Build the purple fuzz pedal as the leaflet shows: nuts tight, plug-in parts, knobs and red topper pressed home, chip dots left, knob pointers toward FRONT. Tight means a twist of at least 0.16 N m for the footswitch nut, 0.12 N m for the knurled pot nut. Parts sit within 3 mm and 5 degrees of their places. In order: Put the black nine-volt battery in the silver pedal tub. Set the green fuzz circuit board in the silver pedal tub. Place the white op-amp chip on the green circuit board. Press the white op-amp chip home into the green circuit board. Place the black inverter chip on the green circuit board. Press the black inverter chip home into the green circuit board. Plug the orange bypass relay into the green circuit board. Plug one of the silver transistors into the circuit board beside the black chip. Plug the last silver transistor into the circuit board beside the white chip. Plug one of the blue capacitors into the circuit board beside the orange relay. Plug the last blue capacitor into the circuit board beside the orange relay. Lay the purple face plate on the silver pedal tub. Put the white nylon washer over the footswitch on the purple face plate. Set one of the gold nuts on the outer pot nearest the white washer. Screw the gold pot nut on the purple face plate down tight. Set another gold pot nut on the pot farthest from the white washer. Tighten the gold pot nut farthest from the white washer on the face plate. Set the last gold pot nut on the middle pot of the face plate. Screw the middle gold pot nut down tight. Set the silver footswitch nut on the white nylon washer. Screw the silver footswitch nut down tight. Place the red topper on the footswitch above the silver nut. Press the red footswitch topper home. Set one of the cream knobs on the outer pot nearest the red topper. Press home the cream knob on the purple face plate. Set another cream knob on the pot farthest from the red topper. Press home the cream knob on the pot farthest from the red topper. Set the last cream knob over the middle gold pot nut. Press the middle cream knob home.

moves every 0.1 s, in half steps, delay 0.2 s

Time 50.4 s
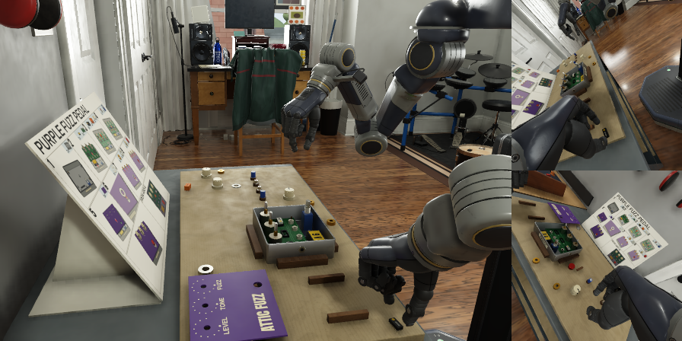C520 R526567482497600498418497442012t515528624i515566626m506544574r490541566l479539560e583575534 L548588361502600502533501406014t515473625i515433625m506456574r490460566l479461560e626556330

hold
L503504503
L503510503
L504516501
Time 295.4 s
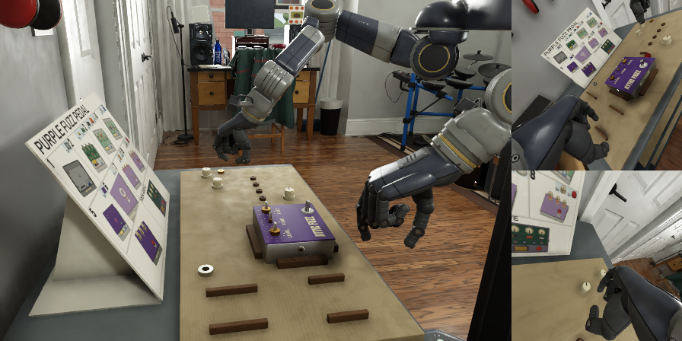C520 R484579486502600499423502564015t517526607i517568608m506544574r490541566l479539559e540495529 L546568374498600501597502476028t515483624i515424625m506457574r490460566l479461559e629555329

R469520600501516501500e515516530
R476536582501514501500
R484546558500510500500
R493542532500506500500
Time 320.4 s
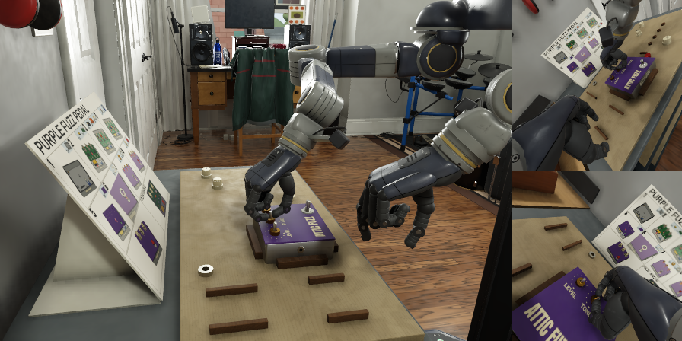C520 R506586419503600501407503464000t517535605i519558606m507544574r491540566l479539560e531522509 L546568374498600501597502476028t515483624i515424625m506457574r490460566l479461559e629555329

R506510506503608500500i499503504e505524400
R506510506501610499500t502499502i499504504e514526403
R506508503500610500500e520520405
R506506503500594500500i498505504
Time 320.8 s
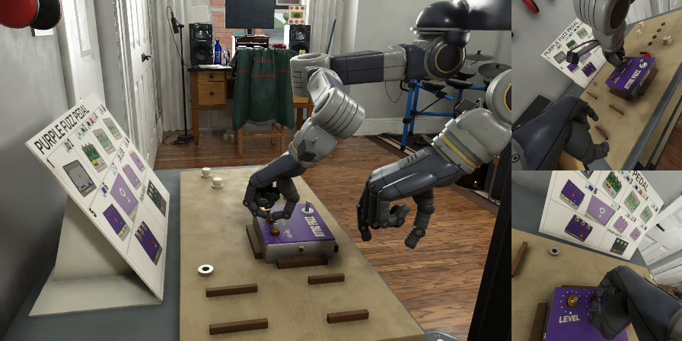C520 R506585419502600499410502543001t518534606i519557607m507544574r491540566l479539560e531526489 L546568374498600501597502476028t515483624i515424625m506457574r490460566l479461559e629556329

R504500501501518499500i498506504
R503494503501438499500
R500496506500400500500t500500501e481480583
R499498504500392500500t499501499i500502500
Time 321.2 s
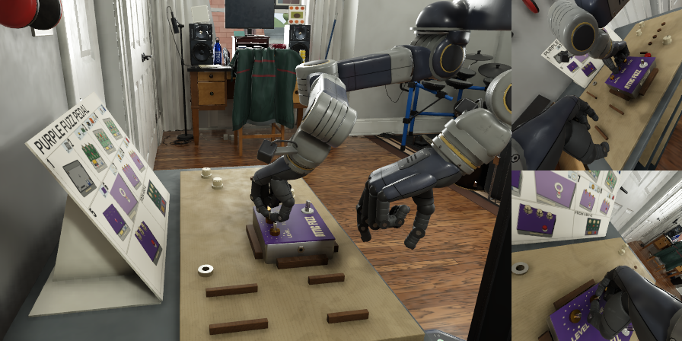C520 R507585419502600498430502572003t519534607i518559609m507544574r491540566l479539560e533528476 L546568374498600501597502476028t515483624i515424625m506457574r490460566l479461559e629555329

R501498501500392500500i501498498
R501498499500392500500t499501499i501497497
R500498500500392500500e507494596
R499498501499396499500
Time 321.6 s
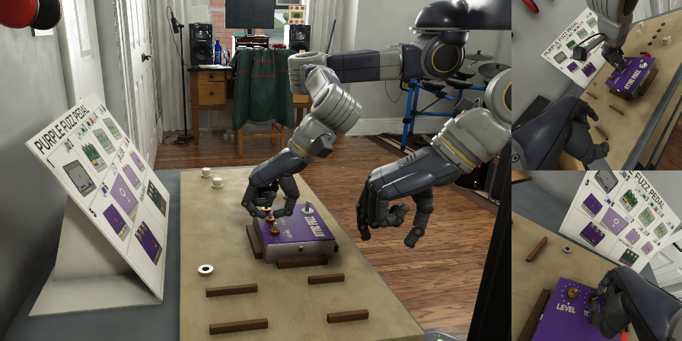C520 R506585419503600501400503499003t518535607i518561609m507544574r491540566l479539560e530525495 L546568374498600501597502476028t515483624i515424625m506457574r490460566l479461559e629555329

R500496500499406499500e512490567
R500496500497416500500
R499498499497422500500
R499500499499426499500
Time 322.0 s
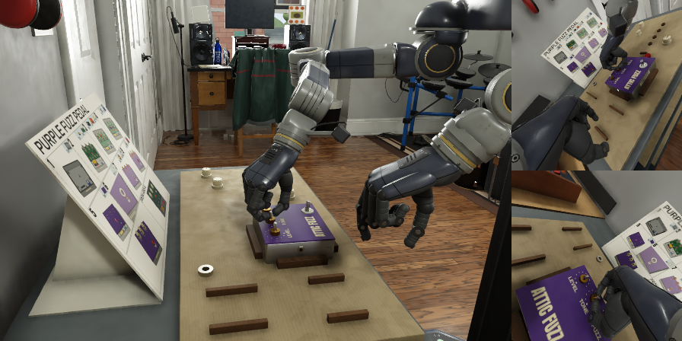C520 R506585419502600503428503431002t518535607i518560608m507544574r491540566l479539560e532523513 L546568374498600501597502476028t515483624i515424625m506457574r490460566l479461559e629556329

R500502500500428500500
R500504500499450501500e501518496
R501506501499504501500e499486501
R503510503500550500500e494458500
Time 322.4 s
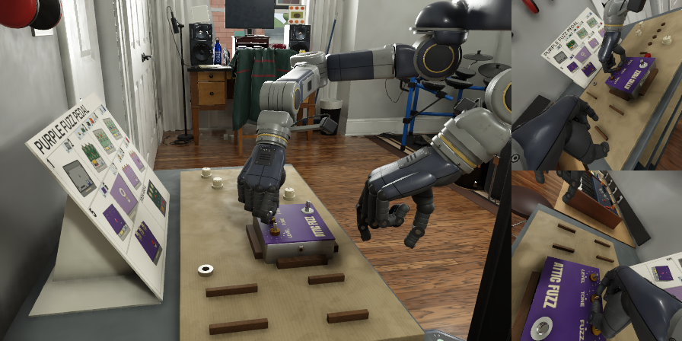C520 R506585419500600503473503404002t518535607i518560608m507544574r491540566l479539560e533526517 L546568374498600501597502476028t515483624i515424625m506457574r490460566l479461559e629555329

R503512506501568499500
R503512506501572499500i499501502
R503510506501574501500t501499501
R503510506501580501500i499501503
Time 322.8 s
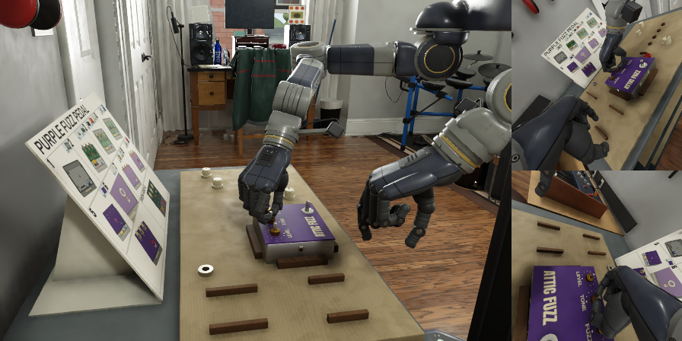C520 R506586419502600502442503418000t517536605i519558606m507544574r491540566l479539560e533520516 L547568374498600501597502476028t515483624i515424625m506457574r490460566l479461559e629556329

R503510506500594500500e488510436
R503510506500606500500t501498502i499502504e490516415
R503510506501610501500e494522402
R504510504501610501500t502498502i499503504e500520397
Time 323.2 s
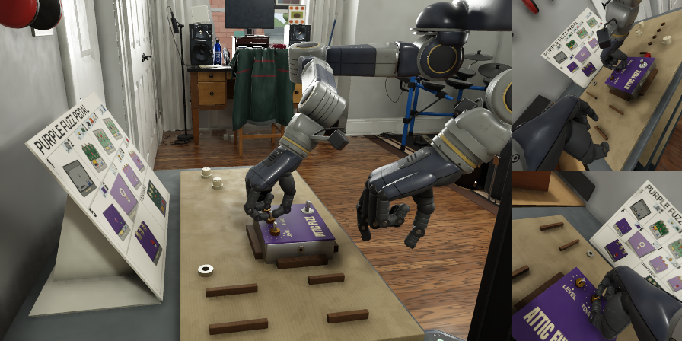C520 R506586419503600500405503470000t517535605i519558606m507544574r491540566l479539560e531520507 L546568374498600501597502476028t515483624i515424625m506457574r490460566l479461559e629556329

R504510504503608500500i499504504e508528397
R504510504501608499500e515528401
R506508503500610500500i498505504e521524407
R506504503501576501500i498506504
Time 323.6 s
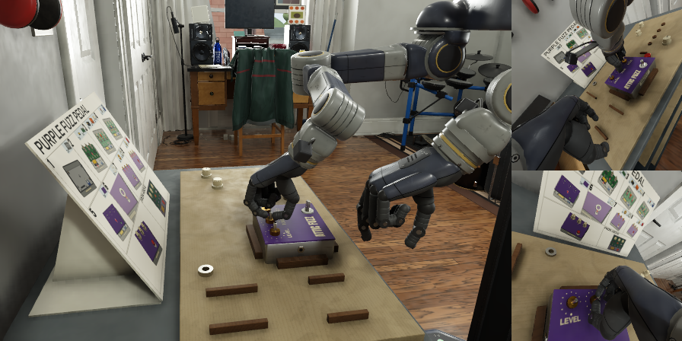C520 R506586419502600499413503548001t517534606i519557607m507544574r491540566l479539560e531524487 L546568374498600501597502476028t515483624i515424625m506457574r490460566l479461559e629556329

R503498503501492501500t501499502
R499494504500424500500i498506504
R497496506500398500500
R499498504501392501500t499501499i499502501
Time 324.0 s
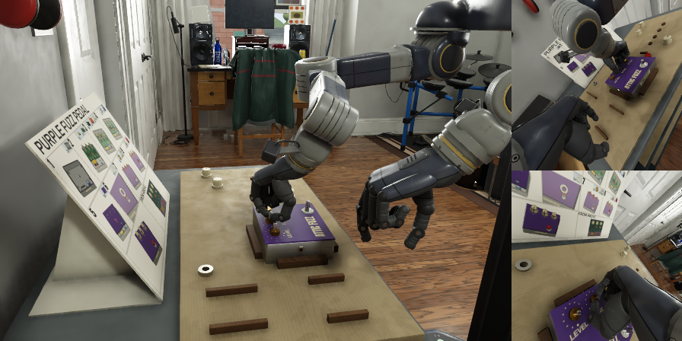C520 R507585419502600498426503568003t519534608i518560609m507544574r491540566l479539560e533527477 L546568374498600501597502476028t515483624i515424625m506457574r490460566l479461559e629556329

R500496500500392500500i501497498e495484598
R500496500499392501500t499501499i501496497e502482599
R500498500499392501500
R501498501500398500500e512490581
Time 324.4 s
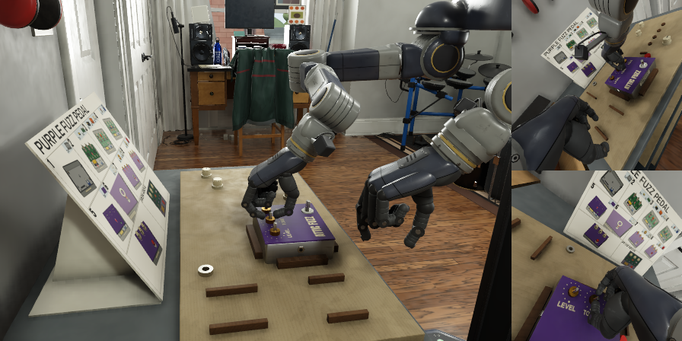C520 R506585419503600501400503493004t518534607i518561610m507544574r491540566l479539560e530524496 L546568374498600501597502476028t515483624i515424625m506457574r490460566l479461559e629555329

R499498501500410500500
R499498501497418500500e509494538
R500498500497424500500
R500500500499428501500
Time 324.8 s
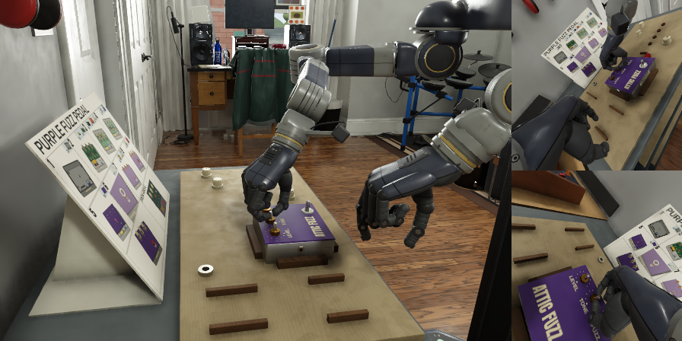C520 R506585419502600503430504428002t517535607i518559608m507544574r491540566l479539560e532521513 L546568374498600501597502476028t515483624i515424625m506457574r490460566l479461559e629555329

R500504500500428500500
R500504500
R501508501500514500500e497480500
R503510503500554500500e494458497
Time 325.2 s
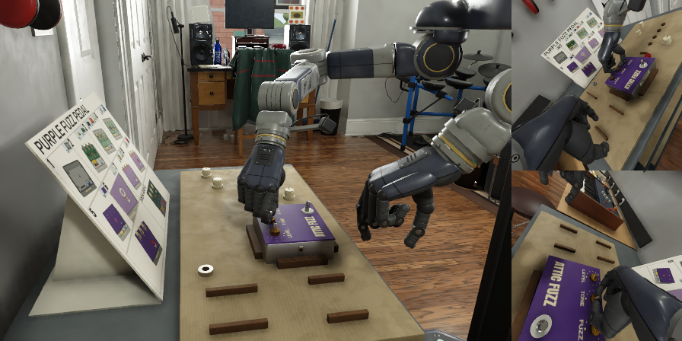C520 R506585419500600503475503403002t517535607i518559608m507544574r491540566l479539560e533524517 L546568374498600501597502476028t515483624i515424625m506457574r490460566l479461559e629555330

R503512506500568500500e494464491
R503512506500570500500
R503512506503572500500t501500500i499502502
R503510506503578500500i499503503
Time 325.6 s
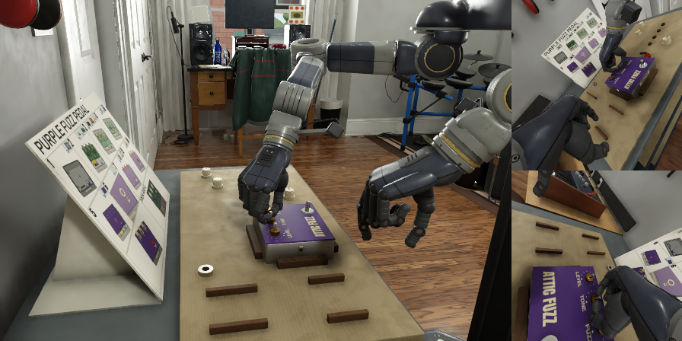C520 R506586419502600502441502419000t517535606i519558606m507544574r491540566l479539560e532518516 L547568374498600501597502476028t515483624i515424625m506457574r490460566l479461559e629555329

R503510506501592501500t502499501e488508436
R503510506501604501500e488510416
R504510504501610501500t502499502i499504504e494520402
R504510504501610501500t501499502e501526398
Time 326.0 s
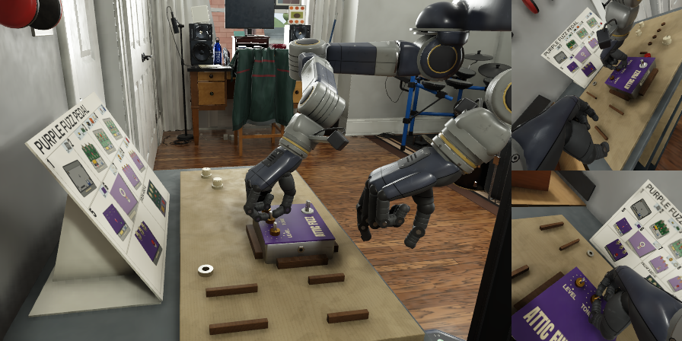C520 R506586419503600500405503469000t517535605i519558606m507544574r491540566l479539560e530518507 L546568374498600501597502476028t515483624i515424625m506457574r490460566l479461559e629556329

R504510504501610501500i498505505e508528400
R503508503501610501500t501499502e515530404
R503506503501608501500e521528407
R503504503501574501500t501499502i498506505
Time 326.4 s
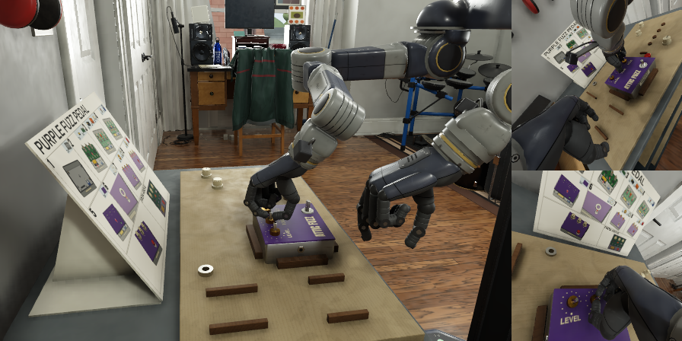C520 R506586419502600498413503549000t517535605i519557606m507544574r491540566l479539560e530522487 L546568374498600501597502476028t515483624i515424625m506457574r490460566l479461559e629555330

R501498504503492500500
R500494506500424500500t501498502i498507505
R497496506499398501500t500499501
R496498504500392503500t499500499e488482593
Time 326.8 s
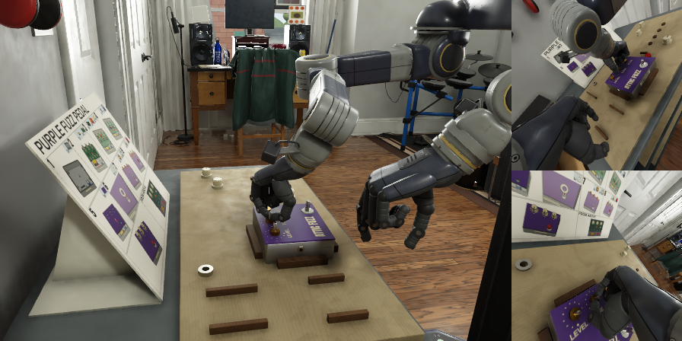C520 R507585419502600499426503568002t518534607i518559608m507544574r491540566l479539560e533525476 L546568374498600501597502476028t515483624i515424625m506457574r490460566l479461559e629555329

R499496501501392501500i500498498e493474596
R501496499500392500500t499501499i501495496
R500496500500392500500e509488598
R499498501499396501500
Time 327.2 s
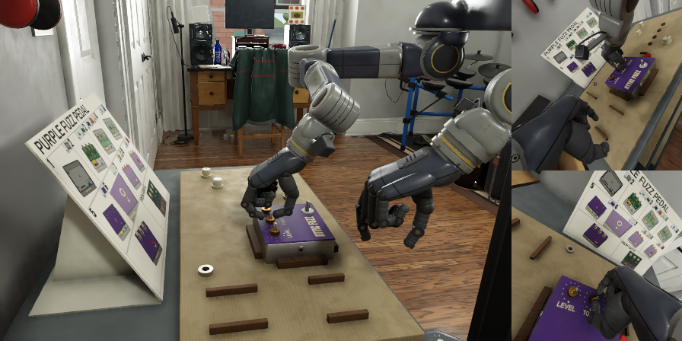C520 R506585419503600501400503494004t518534607i517563611m507544574r491540566l479539560e530521496 L546568374498600501597502476028t515483624i515424625m506457574r490460566l479461559e629556329

R501498501499408501500e512492561
R501498501499420499500
R500498500499426499500
R499500499499428501500
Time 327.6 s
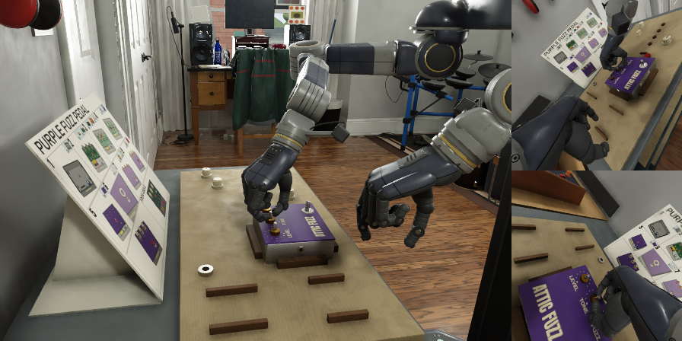C520 R506585419502600503430504428002t517535607i518560608m507544574r491540566l479539560e532519513 L546568374498600501597502476028t515483624i515424625m506457574r490460566l479461559e629555330

R500504500499430501500
R501502501499442501500e503532497
R503502500499470501500
hold
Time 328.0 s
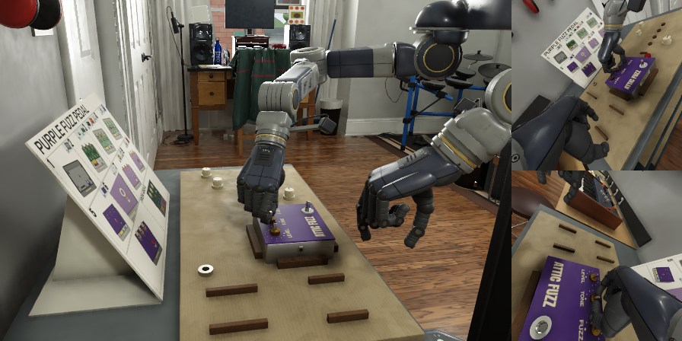C520 R505585419501600503475503403002t517535607i518559608m507544574r491540566l479539560e533523517 L546568374498600501597502476028t515483624i515424625m506457574r490460566l479461559e629555329

R504500501500498500500
hold
hold
R500504503500530500500
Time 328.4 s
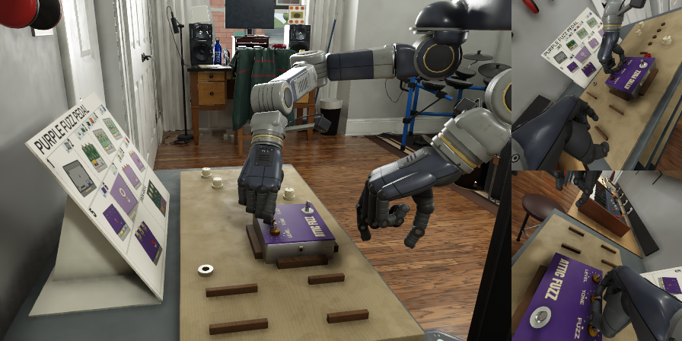C520 R506585418500600502484502401002t517535607i518559608m507544574r491540566l479539560e533525516 L546568374498600501597502476028t515483624i515424625m506457574r490460566l479461559e629556329

R501510504500560500500
R501512504501570501500
R503512506503572500500t501500500
R503512506501574499500i499502503
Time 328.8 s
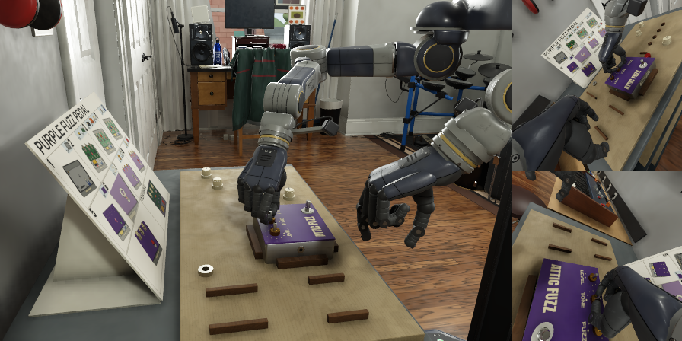C520 R506586419501600502457502410000t517535606i519558606m507544574r491540566l479539560e533522517 L546568374498600501597502476028t515483624i515424625m506457574r490460566l479461559e629555329

R501510504500576500500t501499501
R503510506500588500500
R503510506500602500500t501499502i499503504e488516422
R503510506501608499500e491516405
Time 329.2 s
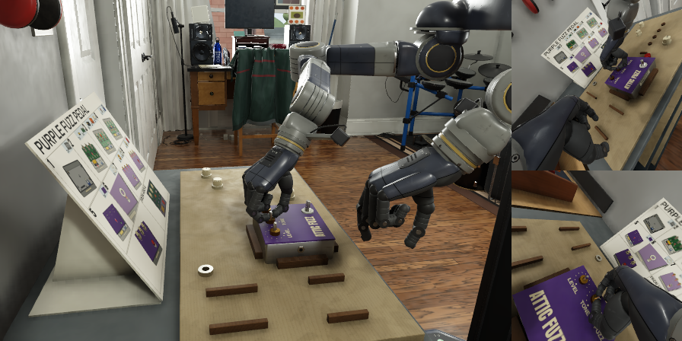C520 R506586419502600501415502447000t517535605i519558606m507544574r491540566l479539560e531520512 L546568374498600501597502476028t515483624i515424625m506457574r490460566l479461559e629556329

R503510506503610500500t502498502i499504504e498522398
R504510504503610500500e507526398
R504510504500610500500i499505504e514528400
R503508503500608500500i498506504e520524405
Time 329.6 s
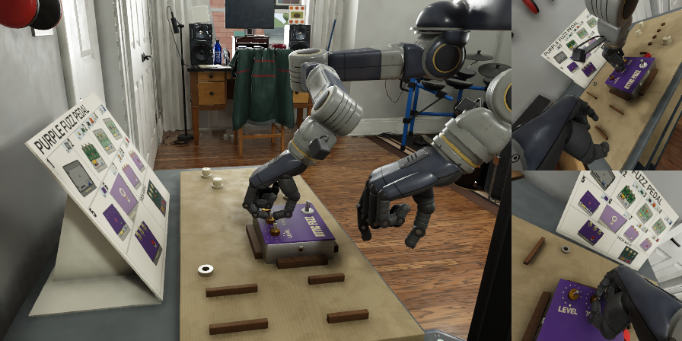C520 R506586419502600499403502524001t517535606i519557607m507544574r491540566l479539560e530524494 L546568374498600501597502476028t515483624i515424625m506457574r490460566l479461559e629555329

R503506503501594499500e521518421
R501500504501518499500
R499494504500438500500i498507505
R497494506500400500500t500499501e481476580
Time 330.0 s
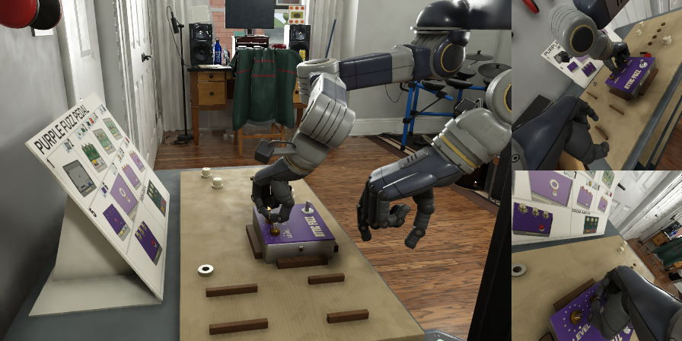C520 R507586419501600498440503580001t518535606i518558607m507544574r491540566l479539560e534528475 L546568374498600501597502476028t515483624i515424625m506457574r490460566l479461559e629555329

R501496504500392500500t499501499i500501500
R501498501500392500500i501496497
R500498500500394500500
R500498500500394500500i501497498e507496596
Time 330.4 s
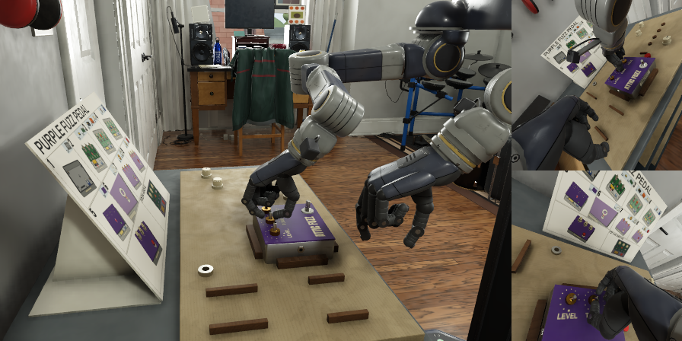C520 R506585419503600500402503519005t518534607i517563611m507544574r491540566l479539560e530524490 L546568374498600501597502476028t515483624i515424625m506457574r490460566l479461559e629555329

R500498500497396500500e512492586
R500498500497406500500i500499499e512486567
R500498500500418500500e507460541
R500498500500426500500e503452523
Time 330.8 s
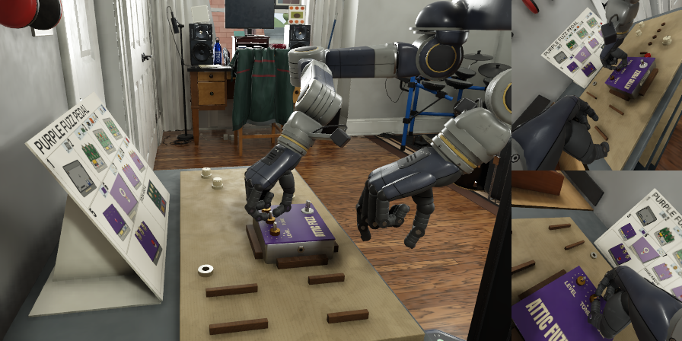C520 R506585419502600502417503444002t518535606i518560608m507544574r491540566l479539560e531523510 L546568374498600501597502476028t515483624i515424625m506457574r490460566l479461559e629556329

R497498500499432499500e503480514
R497500500497434500500
R500504500497438500500
R501506501500482500500e500514497
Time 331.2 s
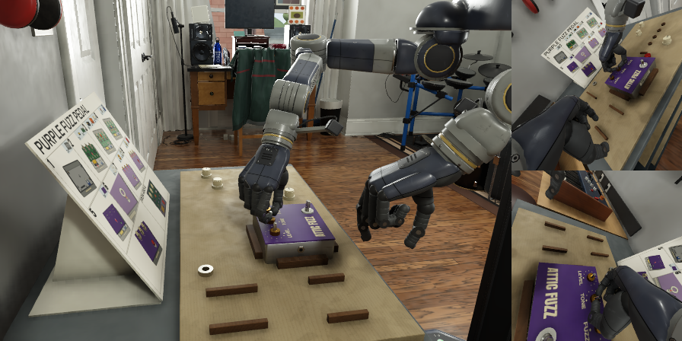C520 R506585419501600503459503409002t518535606i518559608m507544574r491540566l479539560e532516516 L546568374498600501597502476028t515483624i515424625m506457574r490460566l479461559e629556329

R501508501501532501500
R501510504501558501500
R503512506500564500500e495464483
R503510506500568500500i499502502e493476473
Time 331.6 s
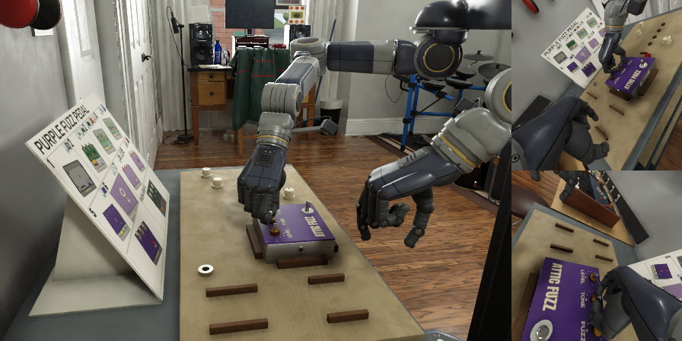C520 R506586419501600503461503408001t517535606i519558606m507544574r491540566l479539560e532518516 L546568374498600501597502476028t515483624i515424625m506457574r490460566l479461559e629555330

R503510506501570499500i499502503e492494466
R501510504501578501500t500499502e489508452
R503510506501594501500t501499502e488514433
R503510506501606501500i499503504e491516414
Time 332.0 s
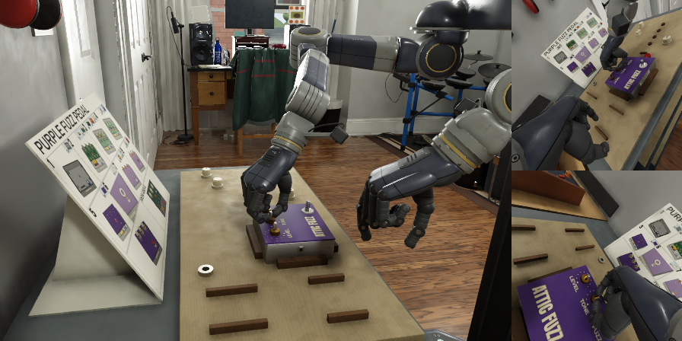C520 R506586419503600501421503439000t517535605i519558606m507544574r491540566l479539560e531512512 L546568374498600501597502476028t515483624i515424625m506457574r490460566l479461559e629556330

R503510506501608501500e494518402
R503510506501608501500t501498502i499504504e501526404
R503510506500610500500i499504504e508532400
R503508503500610500500t501499503i499505505e515534404
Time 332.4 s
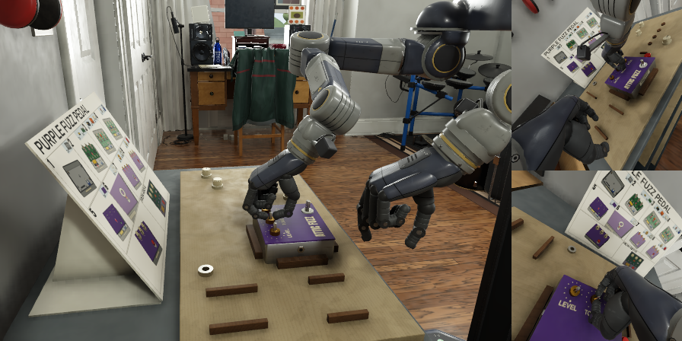C520 R506586419502600499401502512000t517535606i519557606m507544574r491540566l479539560e529514495 L546568374498600501597502476028t515483624i515424625m506457574r490460566l479461559e629556329

R503506503501610501500e521532410
R503504503501568501500i498506505
R501498504501482501500
R499494504500418500500i498507504e484474563
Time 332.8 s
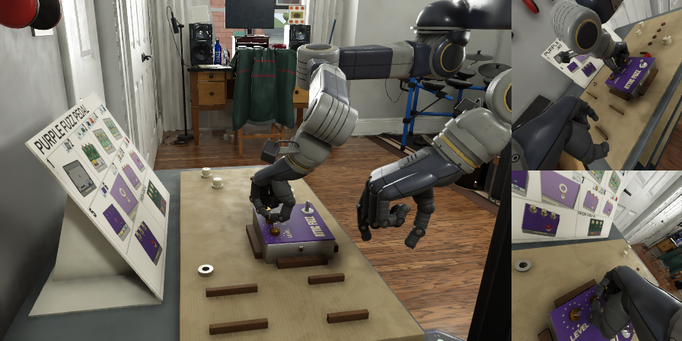C520 R507585419501600498438503578000t517535607i519557608m507544574r491540566l479539560e532520476 L546568374498600501597502476028t515483624i515424625m506457574r490460566l479461559e629555330

R497496506500396500500t500498501
R499498504501392501500t499500499i499503501
R500498500500392503500t500500498i501497497
R500498500499392501500t500501498i501495496e503490598
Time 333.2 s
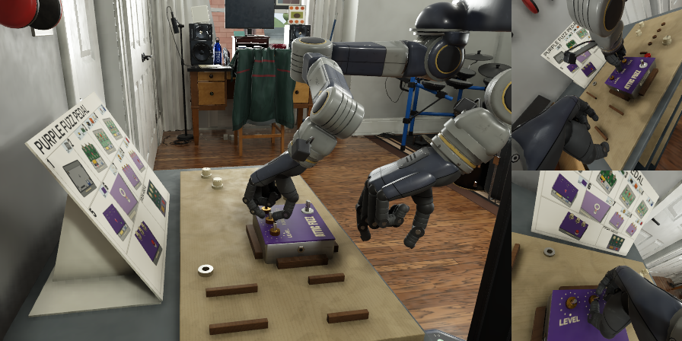C520 R506585419503600500405503531005t518534608i517564612m507544574r491540566l479539560e530517485 L546568374498600501597502476028t515483624i515424625m506457574r490460566l479461559e629556329

R500496500500392500500
R499496501499400501500e512486575
R500498500497416500500e511466551
R500498500500426500500e508444523
